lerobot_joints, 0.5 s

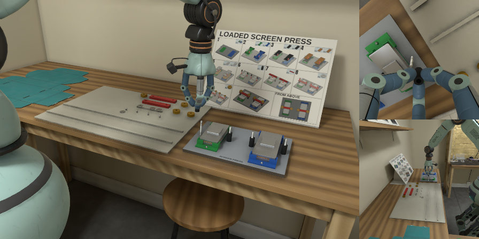R joints 26 32 102 6 39 -58, 447 -220 112, 2 1 -100, 89 46 2, 9, tips 0 -13 146, 10 5 146, -11 6 146. Torso joints 289. Base. Camera -289 -496 424, 83 37 -42, 42 -91 3
{"j1.pos": 25.9, "j2.pos": 32.4, "j3.pos": 101.6, "j4.pos": 6.2, "j5.pos": 39.2, "j6.pos": -58.1, "grip.pos": 6, "thumb_x.pos": 0.0, "thumb_y.pos": -13.0, "thumb_z.pos": 145.8, "index_x.pos": 10.0, "index_y.pos": 5.5, "index_z.pos": 146.3, "middle_x.pos": -11.4, "middle_y.pos": 6.0, "middle_z.pos": 146.2, "t1.pos": 289.4, "forward.pos": 0.0, "left.pos": 0.0, "turn_left.pos": 0.0}

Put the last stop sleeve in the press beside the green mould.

{"j1.pos": 27.6, "j2.pos": 34.0, "j3.pos": 100.3, "j4.pos": 6.7, "j5.pos": 39.1, "j6.pos": -62.4, "grip.pos": 0, "thumb_x.pos": 0.0, "thumb_y.pos": -7.7, "thumb_z.pos": 143.7, "index_x.pos": 2.1, "index_y.pos": 1.7, "index_z.pos": 142.1, "middle_x.pos": -3.4, "middle_y.pos": 2.1, "middle_z.pos": 142.1, "t1.pos": 289.4, "forward.pos": 0.0, "left.pos": 0.0, "turn_left.pos": 0.0}
